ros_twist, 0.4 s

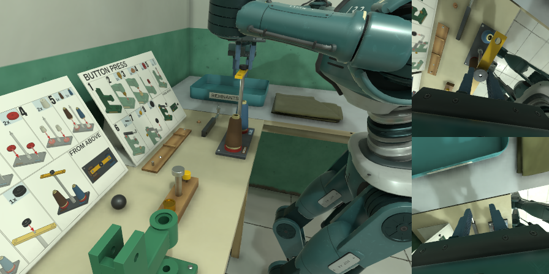R 419 -399 180, 0 0 -100, -100 -1 0, 39. L 365 -117 273, 0 0 -100, -97 -25 0, 28. Base. Camera 236 730 445, 25 -86 -45, -96 -29 3

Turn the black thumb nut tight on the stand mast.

right_twist: {linear: {x: 0.000, y: 0.000, z: 0.000}, angular: {x: 0.00, y: 0.00, z: 0.00}}
right_gripper: {position: 0.039}
left_twist: {linear: {x: 0.001, y: 0.001, z: 0.000}, angular: {x: 0.00, y: 0.00, z: 0.01}}
left_gripper: {position: 0.040}
cmd_vel: {linear: {x: 0.000, y: 0.000}, angular: {z: 0.000}}
